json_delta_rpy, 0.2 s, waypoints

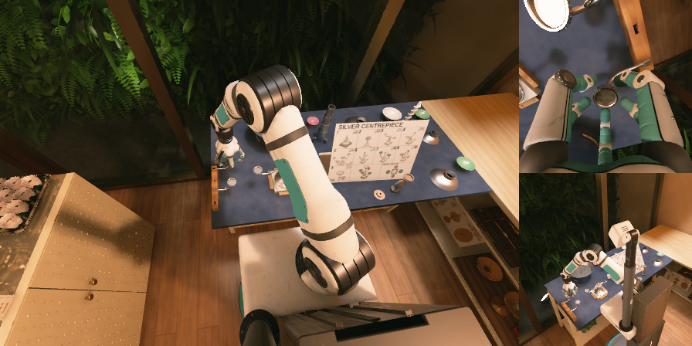R 582 237 111, 0 0 -100, 99 16 0, 52, tips 0 -34 147, 32 -11 147, 20 28 147, -20 27 146, -32 -11 147. Base. Camera 11 179 896, 52 -8 -85, -14 -99 0

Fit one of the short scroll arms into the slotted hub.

{"arm": {"position": {"x": 0.4, "y": -0.1, "z": -0.3}, "rotation": {"roll": 0.1, "pitch": 0.5, "yaw": 0.5}, "grip": 0.19, "thumb": {"thumb_x": 0.0, "thumb_y": 9.9, "thumb_z": 0.0}, "index": {"index_x": -11.8, "index_y": 3.9, "index_z": 0.0}, "middle": {"middle_x": -6.9, "middle_y": -9.8, "middle_z": 0.1}, "ring": {"ring_x": 7.3, "ring_y": -9.4, "ring_z": 0.0}, "little": {"little_x": 8.7, "little_y": 3.6, "little_z": 0.0}}, "base": {"forward": -0.5, "left": 0.4, "turn_left": 0.0}}
